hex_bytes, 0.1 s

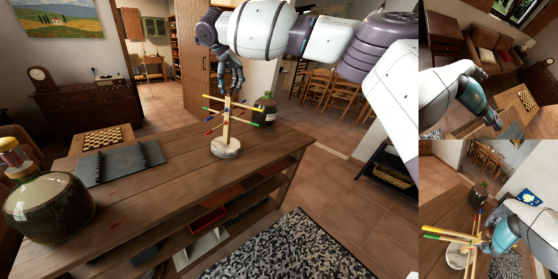R 91 183 704, 0 100 -1, 84 1 54, 45, tips 21 25 153, 34 90 155, 9 91 154. L -692 166 110, -2 51 86, 93 -32 20, 119, tips 21 14 152, 30 -130 154, 6 -130 154. Base. Camera 524, 0 55 84, 100 0 0

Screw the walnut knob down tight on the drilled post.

7FE7FC7FB7F57FD5A29F1800800800800800800800800800800800800800800800000800800800800800800800800800800800800
